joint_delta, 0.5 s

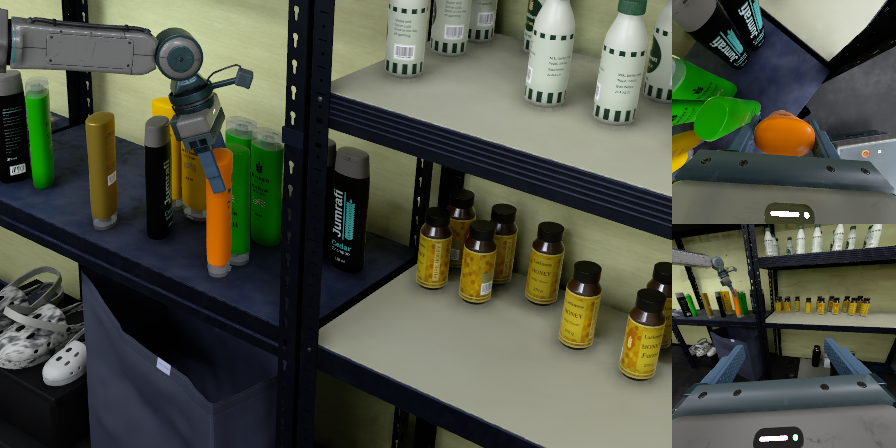R joints -13 29 68 -49 71 -125, 410 -341 208, 53 84 -7, 85 -53 5, 110. L joints 3 36 79 43 -66 -21, 526 525 199, 32 -7 -95, -22 -98 0, 63. Torso joints 886. Camera 433 -1101 945, 15 88 -45, 99 -15 5

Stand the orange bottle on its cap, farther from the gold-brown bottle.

R498501501502500499500 L605407409407486482494
